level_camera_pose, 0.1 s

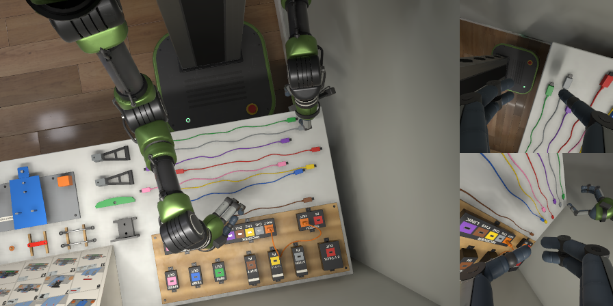R 26 1246 -59, 63 68 38, 20 -62 76, 14, tips 0 -16 130, 12 15 131, -12 15 130. L 195 1344 235, -4 99 10, 33 11 -94, 70, tips 0 44 144, 12 -43 145, -12 -43 145. Base. Camera 1401, 0 100 8, 100 0 0
R507812235563568538520438576014t500500500i500500500m500500500 L549836309496599510533511406070t500500500i500500500m500500500 B500500500

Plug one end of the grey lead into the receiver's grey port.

Rm500501500 L549841309
